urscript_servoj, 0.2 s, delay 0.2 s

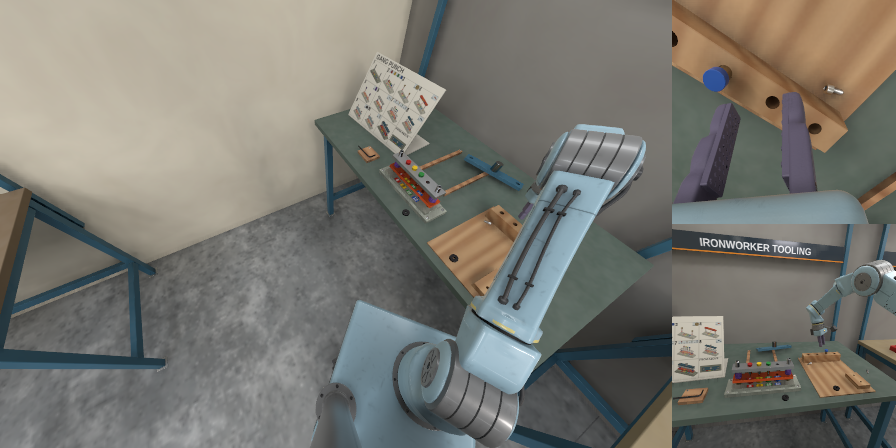R joints 8 53 -19 73 -16 84 -55, 604 -201 119, -29 -2 -96, -9 100 0, 33. Torso joints 582. Camera 6 210 701, 51 20 -84, 36 -93 0
servoj([0.1405, 0.9327, -0.3339, 1.2718, -0.2825, 1.4730, -0.9648])
rq_move(139)
set_torso([0.582])

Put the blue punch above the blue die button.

servoj([0.2372, 0.8782, -0.2766, 1.3729, -0.2692, 1.2474, -1.1506])
